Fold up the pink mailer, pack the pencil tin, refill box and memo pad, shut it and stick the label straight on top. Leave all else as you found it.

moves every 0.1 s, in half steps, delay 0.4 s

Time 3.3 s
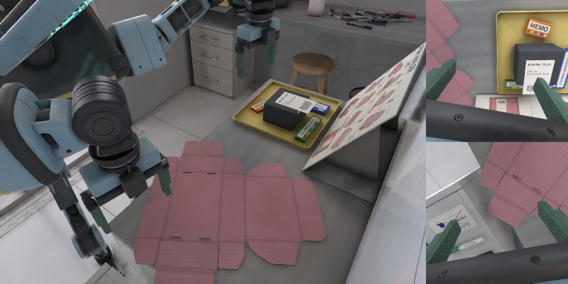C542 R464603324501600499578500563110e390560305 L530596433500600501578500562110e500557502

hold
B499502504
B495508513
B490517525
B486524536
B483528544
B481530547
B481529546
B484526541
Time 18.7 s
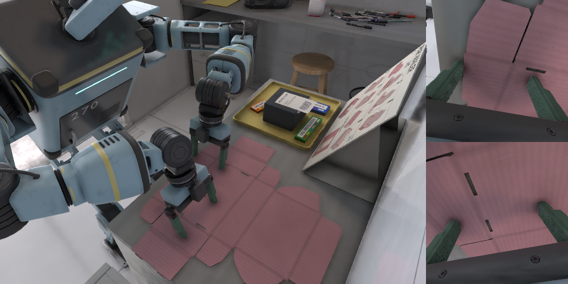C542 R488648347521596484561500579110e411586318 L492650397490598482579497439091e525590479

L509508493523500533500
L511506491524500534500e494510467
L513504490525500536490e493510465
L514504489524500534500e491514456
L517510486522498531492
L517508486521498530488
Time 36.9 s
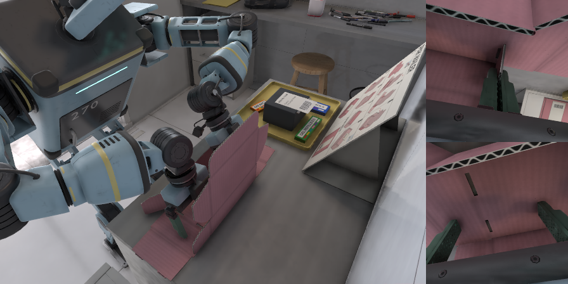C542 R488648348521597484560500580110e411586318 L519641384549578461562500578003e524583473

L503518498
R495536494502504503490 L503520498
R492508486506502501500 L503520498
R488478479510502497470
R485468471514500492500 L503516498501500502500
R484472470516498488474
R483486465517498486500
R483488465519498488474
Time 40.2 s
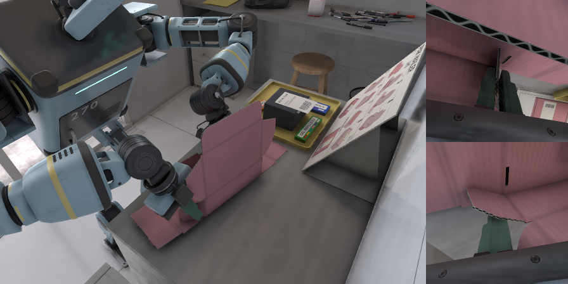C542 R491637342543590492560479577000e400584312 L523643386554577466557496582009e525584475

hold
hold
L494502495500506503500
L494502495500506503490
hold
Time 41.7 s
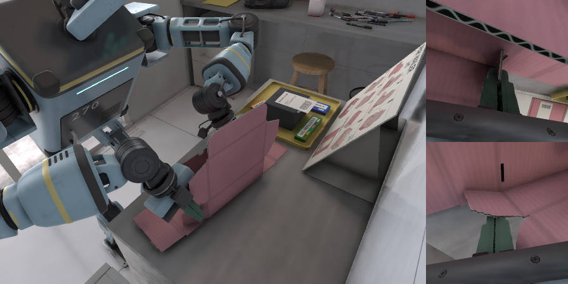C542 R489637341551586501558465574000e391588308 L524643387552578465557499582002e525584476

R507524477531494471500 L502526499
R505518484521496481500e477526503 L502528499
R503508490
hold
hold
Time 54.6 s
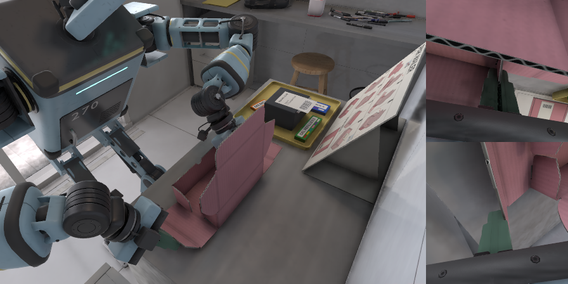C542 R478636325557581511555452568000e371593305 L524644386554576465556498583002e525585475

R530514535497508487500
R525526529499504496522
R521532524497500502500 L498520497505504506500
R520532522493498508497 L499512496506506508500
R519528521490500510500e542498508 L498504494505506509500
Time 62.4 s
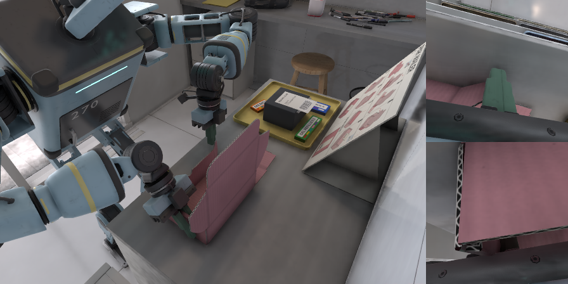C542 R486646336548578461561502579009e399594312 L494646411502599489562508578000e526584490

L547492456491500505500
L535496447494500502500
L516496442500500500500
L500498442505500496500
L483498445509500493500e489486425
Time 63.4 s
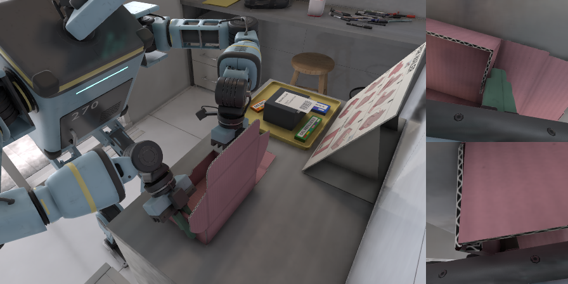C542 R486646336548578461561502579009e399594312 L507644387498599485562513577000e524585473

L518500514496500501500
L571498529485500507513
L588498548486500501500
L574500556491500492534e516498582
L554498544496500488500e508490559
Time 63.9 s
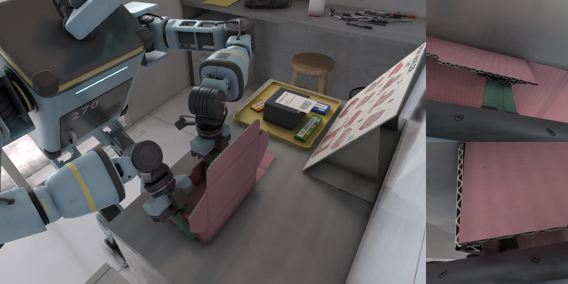C542 R486646336548578461561502579009e399594312 L499645383504600491563504578000e522583462

L541498529499498488528e503490533
L536498520500498490500
L534498517500498490528
L534498514500498490500
L531500514499500493528
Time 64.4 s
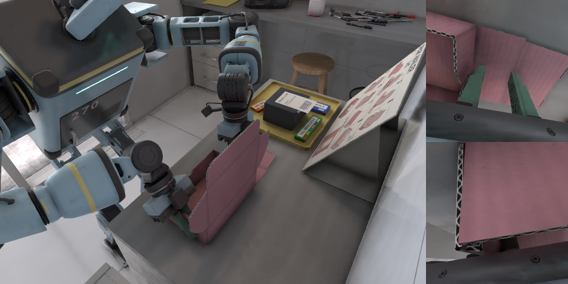C542 R486646336548578461561502579009e399594312 L517644395509598483563508578048e525583481

L529504511
L524506504502500499500
L513504500
L504502499
hold
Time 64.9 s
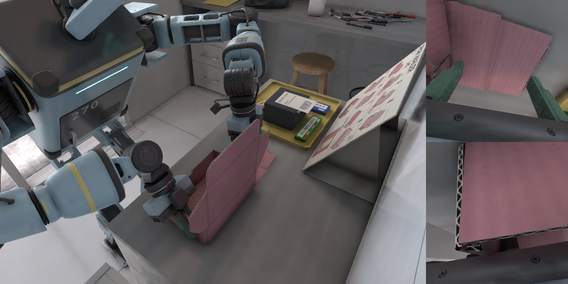C542 R486646336548579461561502579009e399594312 L525643399516597482562504578097e526582485

hold
L502512496
L504524495
L502524496
L502518499
L500514500
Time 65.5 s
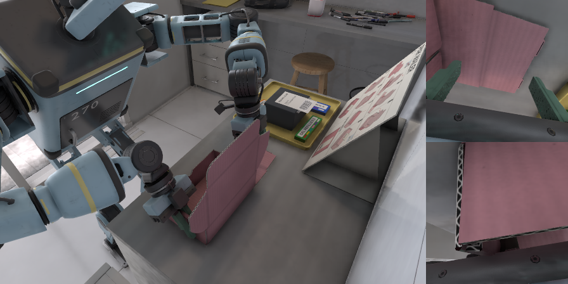C542 R486646336548578461561502579009e399594312 L527645399516597483562503578097e526583485

L500514500500500500490
L499516498
L496522495498500501490
L496524495
L496526495
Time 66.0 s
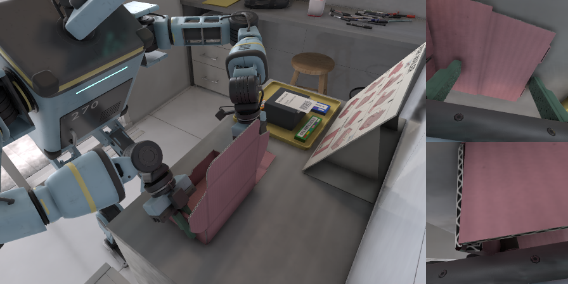C542 R486646336548578461561502579009e399594312 L527649399516597483562503578096e526585485

hold
L496526495498502504500
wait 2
L495520494509502495497e499494476
L493514491522502486500
L491508489531502478496
L490508490534502479500
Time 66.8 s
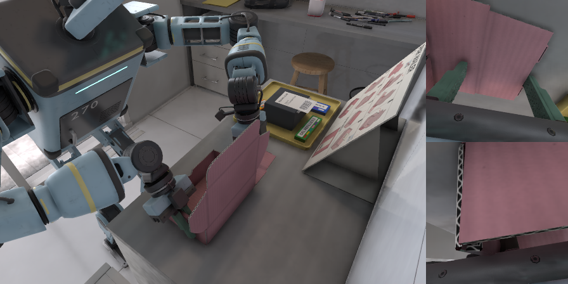C542 R486646336548579461561502579009e399594312 L528649399518597484562501579082e526586485

L489508489532502480500
L487508487531502478491
L486508485531502478500
L487510487528502483475e476490430
L504498502504502499500
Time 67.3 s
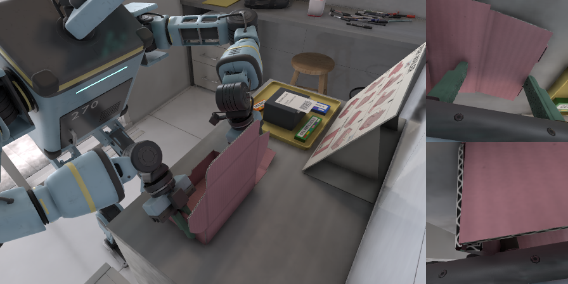C542 R486646336548579461561503579009e399594312 L527646399534594503560476576080e524581473

L519488515481502518464
L541478534471500528500
L557482544471498531467
L554502544475496532500
L545526531477498533488
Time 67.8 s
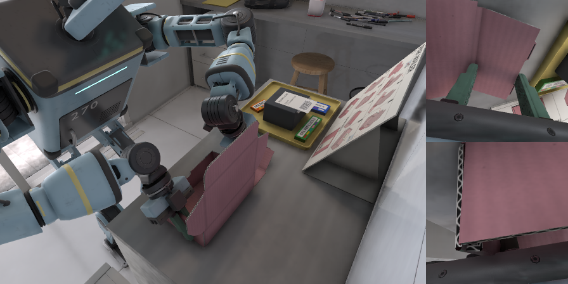C542 R485646335548579460561502579009e398594311 L529642400543589517557459571039e522576465

L531544514477498533500
L518548501477498533500e502532532
L506536488476500531500e500528523
L498518481474500528500
L493506478470500523500
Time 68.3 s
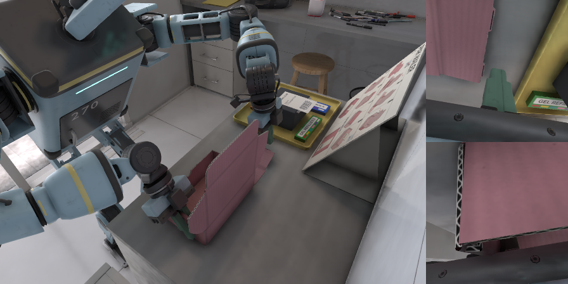C542 R486646335548578461560502580009e398594311 L540644409517598498562491578000e526580486

L487498477468498517500
L484480477466496509500
L486462478465492497500
L477450467464488490500
L467446457466484489500
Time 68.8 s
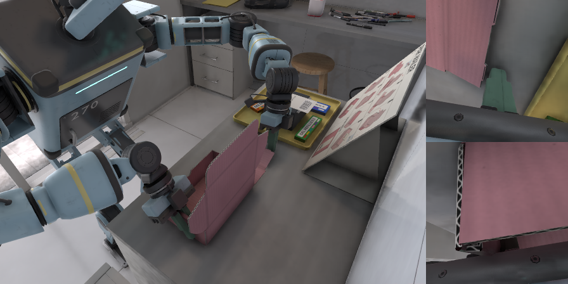C542 R486646335548579461560502580009e398594311 L540650405491596474560526576000e526588493

L465442459466484489500
L469440463469484489510e496486521
L470450462471484489509
L468462459473482488528
L467484457476484488500
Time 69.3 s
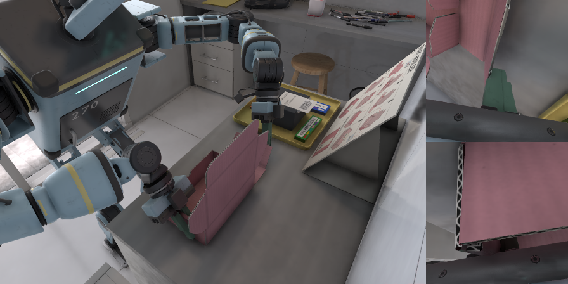C542 R486646335548578461560502580009e398594311 L533636396501581441554549568000e524590506

L467500457479486489539
L470514462487490493500
L475526468498496497522
L480530475506500498500
L483530475508500497496
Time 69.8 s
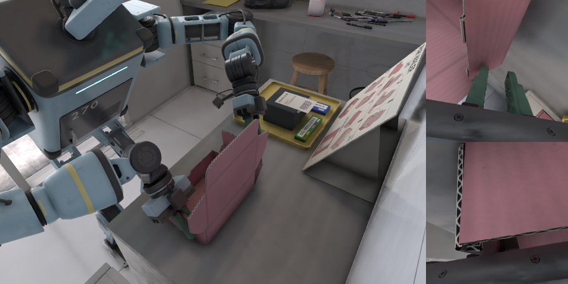C542 R486646335548579461560502580009e398594311 L525628387518565426550559563032e524590506

L484528477511500494500e504502456
L486526478515502491490e504494454
L489528483523502484500e504488446
L494536489530500479496e502488440
L497536492534500476500e500484434
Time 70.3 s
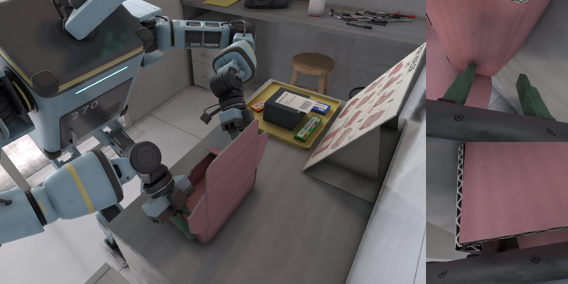C542 R486646335548579461560502580009e398594311 L518633379523563426551558564058e525596495

L499536496534500476497e497484434
L500534497534500476500e494484434
L500528500533500477495
L502520503528500481500
L506514505522500486489
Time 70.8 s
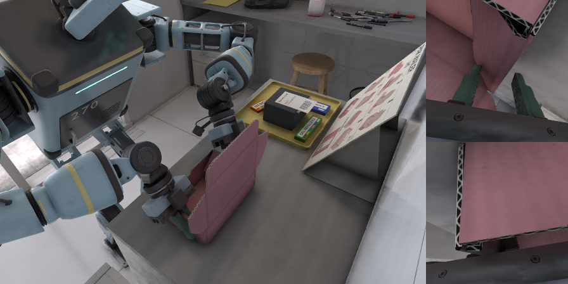C542 R486646335548579461560502580009e398594312 L516640375535573442560530574042e525592480

L509506508516500488500
L511500511513500490482
L511500511511498491500
R499514496490502497500 L512502509509498493490
L504504502506500495494
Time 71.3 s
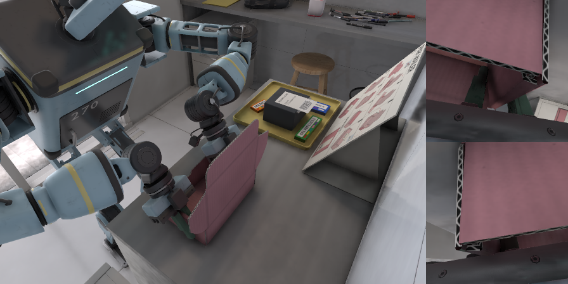C542 R486646336548579461560502580009e398594312 L516644376548577458563503578027e523589468

L503502500503500498494
L503498500502500499490
hold
hold
L502506499503500500507
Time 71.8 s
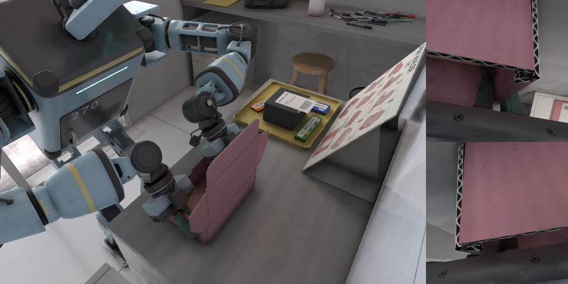C542 R486646336548579461560502580009e398594312 L517644378552577462562496578010e523588467

L502514499
L503522500e498504494
L504532502502500499507e498508494
L504536502503500498507
L504536505504500499500
L505536506
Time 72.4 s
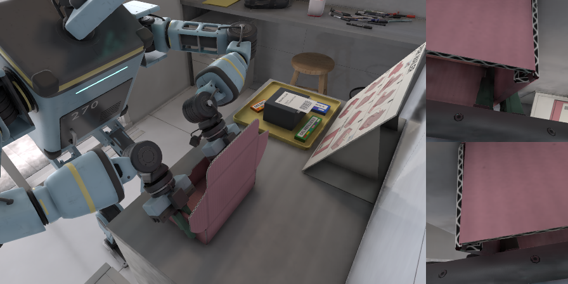C542 R486646336548579461560502580009e398594312 L517644377552577462563496578009e523588467

L505538506
L506538505
L506540505
hold
hold
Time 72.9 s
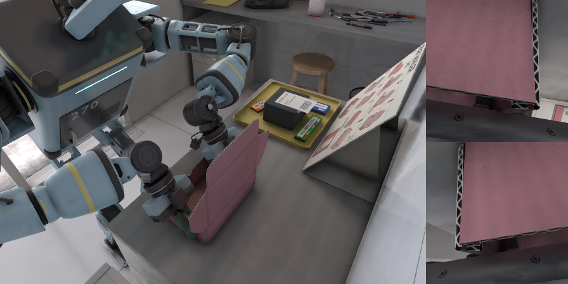C542 R486646336548579461560502580009e399594312 L517647378551577462563497578010e523589467

hold
hold
R498500491490502497517 L508526504501500494490
R496478488490502497519 L508518504
R494436489 L508516504
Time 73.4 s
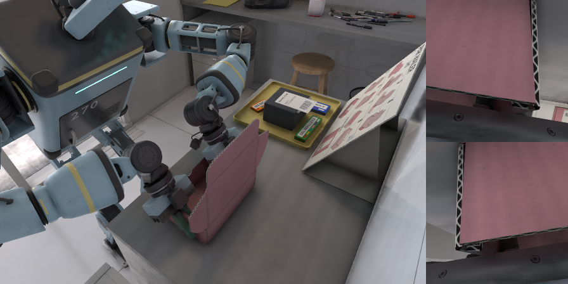C542 R486646336548579461560502580009e399594312 L517647378550578463563496578010e523589467

R494408499498502497505 L508514504
R489418496514510492500
R483448485532520485500 L508514504498500494500
R481472479542526482500
R481484479545528483500
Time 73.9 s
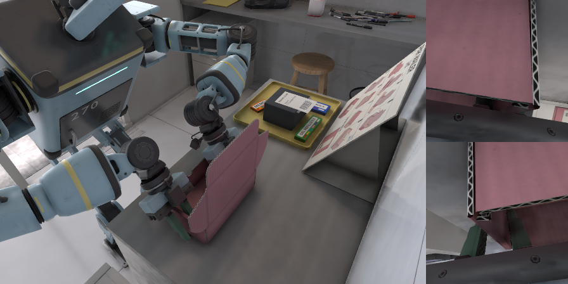C542 R485637335548577458561504579030e397588311 L517647378550579464563496578010e523589467

R483490478545528486500
R486490475545528486503
R490492475544528488500
R493492472545528490503e461504495
R498492471547528492500
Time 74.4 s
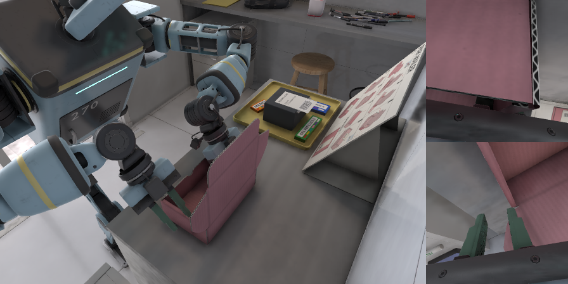C542 R479626331552581474574472561030e383589307 L517647378550579464562497578009e523589467

R498494471546526494500
R499496470546526497500
R503496468546528497500
R507496469546528497503
R509496470547526499500
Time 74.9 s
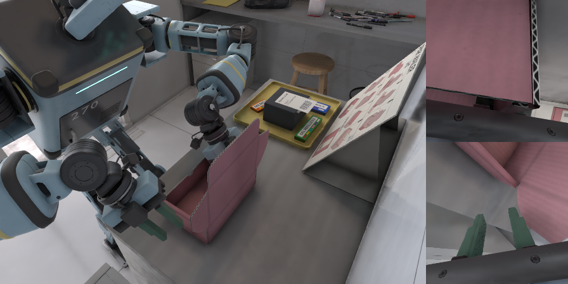C542 R477623323557582495581445521033e372592305 L517647378550579464562497578009e523589467

R512498470548526503500
R515498473548526503500
R518498478548526506500
R521498478546524507500
R526498482547524509503
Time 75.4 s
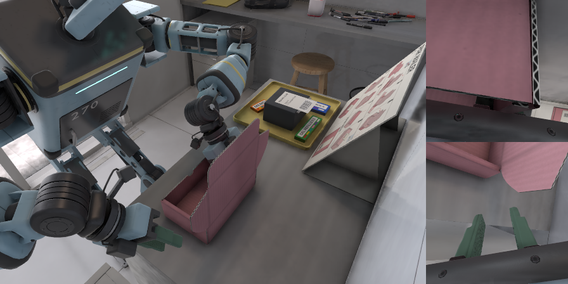C542 R477622316560579514580443480036e369594305 L517647378550579464562497578009e523589467

R528500483547522509500
R531500488549522510500
R536500497547520512504
R544500527537516512500e542504508
R546500553525512509500e533500507
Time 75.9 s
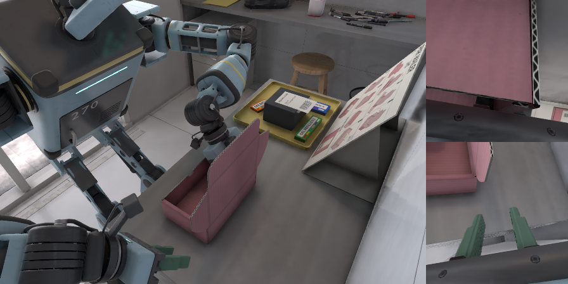C542 R482621310562571534572466440036e374597306 L517647378550579464562497578009e523589467

R521500550514506505500
R491500530506502501508
R479502519500496500500
R485502519499490498507
R491502525500488500500
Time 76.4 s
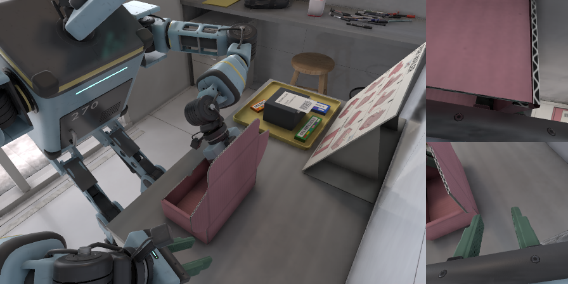C542 R492621314563561549562498422040e385600308 L517647378550579464562497578009e523589467

R493500531500488500506
R500498536500488500500
R508500537500488500500
R514500537500488500500
R517500535500488500500
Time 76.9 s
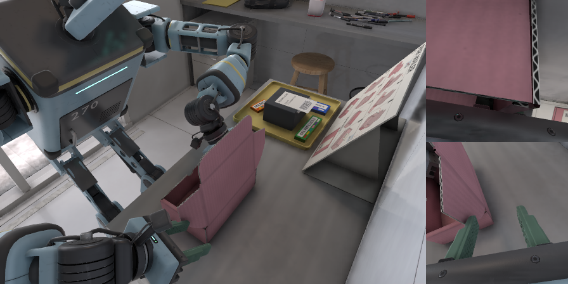C542 R489621320560560552566500425055e382601307 L517647378550579463563497578009e523589467

R520498532500490500500
R522500531501490502488
R521500527501490502500
R521502524502490499480
R521502517
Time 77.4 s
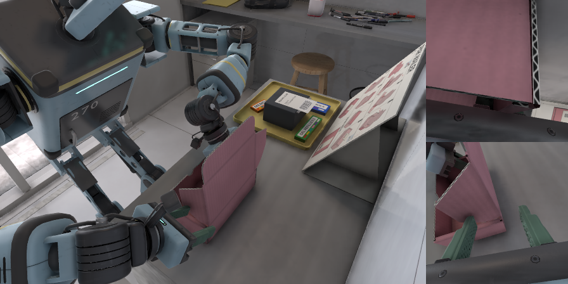C542 R491621330554560559574500433061e388601309 L517647378550579463563497578009e523589467

R519502511500498500483
R516502508
R512502506500500500490
R508504507500500500491
R502502503500500500494
